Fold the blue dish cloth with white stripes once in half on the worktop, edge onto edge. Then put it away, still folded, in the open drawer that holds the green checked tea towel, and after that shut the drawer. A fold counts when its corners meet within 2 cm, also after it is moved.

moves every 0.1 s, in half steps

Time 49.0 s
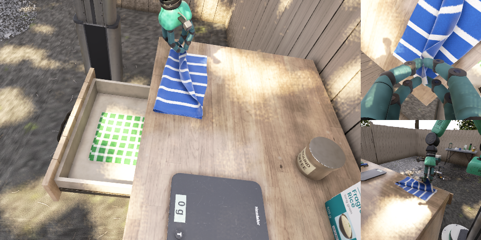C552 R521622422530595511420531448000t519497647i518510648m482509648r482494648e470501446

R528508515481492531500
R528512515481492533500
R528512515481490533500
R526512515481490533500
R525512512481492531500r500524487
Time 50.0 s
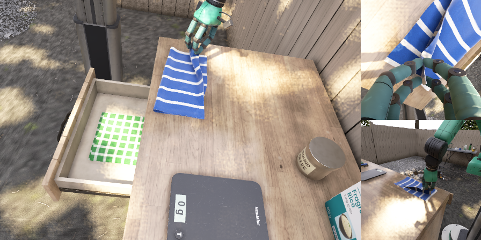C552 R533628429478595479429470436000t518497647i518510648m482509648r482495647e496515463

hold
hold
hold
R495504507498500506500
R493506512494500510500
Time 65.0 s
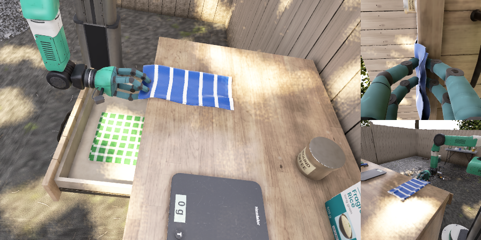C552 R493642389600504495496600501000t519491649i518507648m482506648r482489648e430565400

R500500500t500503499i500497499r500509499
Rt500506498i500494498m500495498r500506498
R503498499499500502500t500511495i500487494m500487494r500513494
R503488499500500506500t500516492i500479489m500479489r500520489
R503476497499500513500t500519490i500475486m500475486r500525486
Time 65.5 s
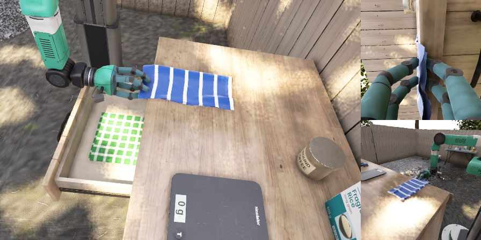C552 R494641389600507495493600500000t519491648i518507648m482506648r482490648e430562400

R506460496500500522500r500525487
R508444497502500529500
R508434497503500536500
R506430496502500539500
R507426494502500539500
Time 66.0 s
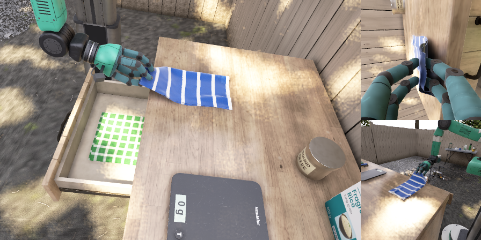C552 R495626388593536495464593501000t519492648i518507648m482506648r482490648e434533407

R509428495502500539500
R509430493504500540500
R507430492504500540500
R503432488502500539500
R501436487502500539500
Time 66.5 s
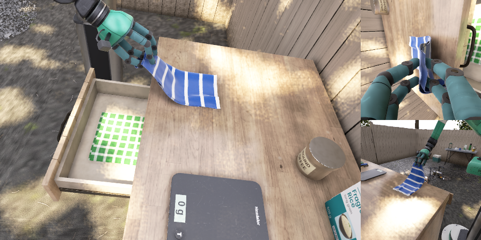C552 R496608386575566496434575503000t519492648i518507648m482506648r482490648e439504425

R498438482502500539500
R495440479502498537500
R490448477498490532500
R488454476494480526500
R484460474494472521500
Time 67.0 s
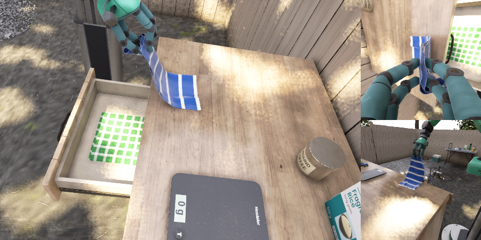C552 R494595381555584499416555496000t519492648i518508649m482506648r482491648e441494436

R482462476494468521500
R481466473492466520500
R479466470493466519500
R476468469493466519500
R475470466493466519500
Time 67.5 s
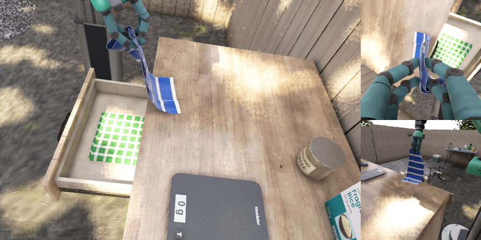C552 R487585373536593507414536464000t519493647i518508649m482506648r482491647e442496434

R475472466493466519500
R475474464490468520500
R475480464490466520500
R475482464493466519500
R476488463493468519500
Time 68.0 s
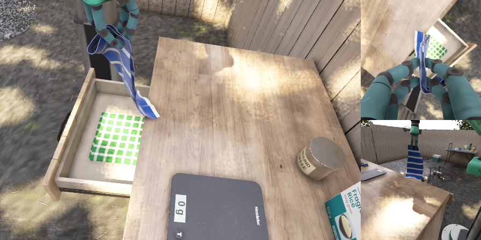C552 R480580364518598508423520439000t519493647i518508649m482506649r482491647e445502429

R479492461491468518500
R480496462492468516500
R479500460490470513500
R476508452487474510500
R473514444485474505500
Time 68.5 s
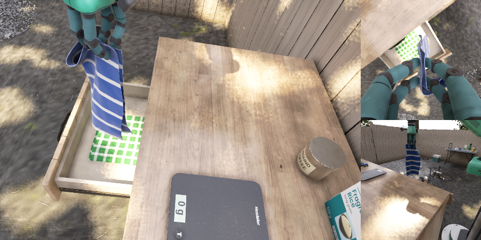C552 R474580351503600501443503418000t519493647i518508649m482506649r482491647e447510423

R471528433481472503500
R470542424480470503500
R472554418478468502500
R474560419478468502500
R477566422478466502500
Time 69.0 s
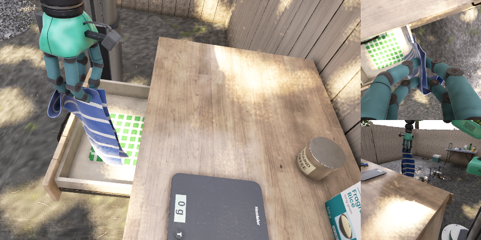C552 R466593331503599484469486406000t519493647i518508649m482506649r482491647e445522414

R478570429478466502500
R482572441481472503500t499517492
R487576456488476504500
R490580470494480504500
R495584481499484504500
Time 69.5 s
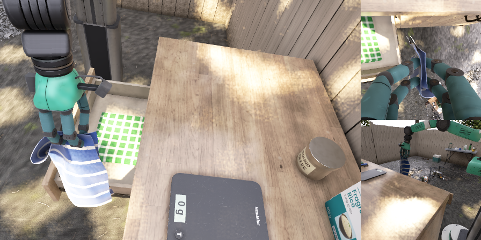C552 R462613318506596474492475404000t519493647i518508649m482506649r482491647e442536407

R497586490500486504500
R500586496500486504500
R501576498501488503500
R500562500501490503500
R500544500
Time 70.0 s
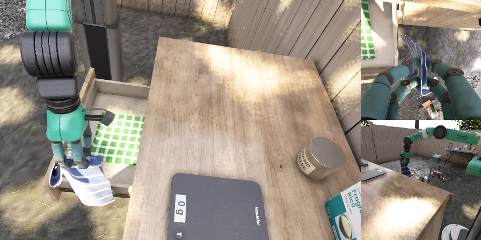C552 R462632317505597476503476403000t519493647i518508649m482506649r482491647e443551403

R502530501499496502500
R500516500
R500504500500498500500
hold
hold
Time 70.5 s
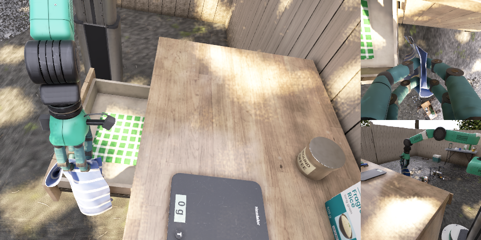C552 R462635317505597476505476403000t519493647i518508649m482506649r482491647e443553403

hold
R502506507
R502512518501502498500
R503522531503502499500
R503530542
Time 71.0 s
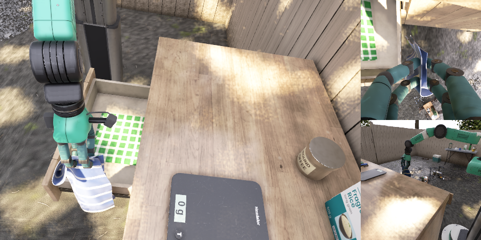C552 R463639322505597477504477403000t519493647i518508649m482506649r482491647e443549404

R504538555504500501500
R506544567504498500500
R506550573504498500500
R506550573504500500500
R506552573506500500500
